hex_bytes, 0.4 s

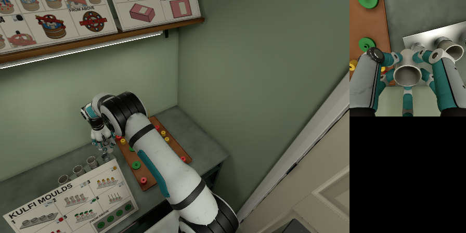R -382 771 580, 1 100 0, -93 1 36, 39, tips 0 -28 146, 26 -9 146, 16 22 146, -16 22 146, -27 -8 146. Base. Camera 912, 0 69 73, 100 0 0

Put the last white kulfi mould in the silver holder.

8DD9548168028067CED7B800800800800800800800800800800800800800800800800800800
